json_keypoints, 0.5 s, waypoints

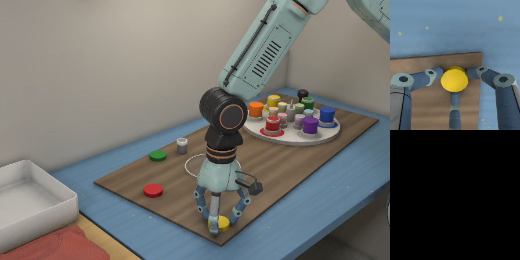R 287 395 22, 0 0 -100, 57 82 0, 45, tips 0 -31 146, 26 15 146, -26 15 145. Base. Camera -228 1122 628, 57 -71 -41, -78 -63 1
{"arm": {"points": [286.8, 395.1, 141.8, 268.4, 368.7, 21.7, 305.2, 422.1, 21.9], "thumb": [0.0, -31.2, 145.9], "index": [25.9, 14.9, 145.6], "middle": [-26.3, 14.9, 145.4]}, "base": [0.0, 0.0, 0.000]}

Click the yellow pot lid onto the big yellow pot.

{"arm": {"points": [287.5, 394.7, 154.8, 275.0, 376.8, 34.7, 300.4, 413.6, 34.9], "thumb": [0.0, -13.6, 140.9], "index": [5.8, 3.1, 137.6], "middle": [-6.1, 4.1, 138.4]}}
